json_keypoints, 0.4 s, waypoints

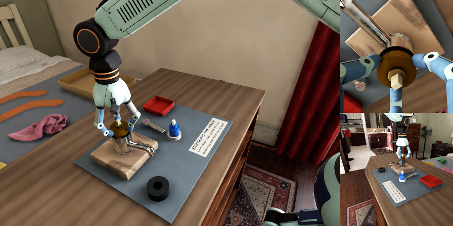R 579 188 122, 0 0 -100, 93 37 0, 45, tips 0 -30 146, 26 16 146, -27 15 146. Base. Camera 198 482 487, 46 -67 -58, -84 -54 -4
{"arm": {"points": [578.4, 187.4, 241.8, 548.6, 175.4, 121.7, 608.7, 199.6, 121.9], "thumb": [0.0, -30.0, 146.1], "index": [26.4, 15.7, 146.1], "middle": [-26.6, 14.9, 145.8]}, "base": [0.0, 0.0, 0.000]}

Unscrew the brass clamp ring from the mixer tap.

{"arm": {"points": [578.1, 188.2, 243.7, 572.6, 164.5, 123.6, 583.8, 212.5, 123.8], "thumb": [0.0, -11.4, 139.0], "index": [3.4, 0.7, 135.1], "middle": [-3.6, 3.9, 135.8]}, "base": [-0.5, -0.3, 0.000]}
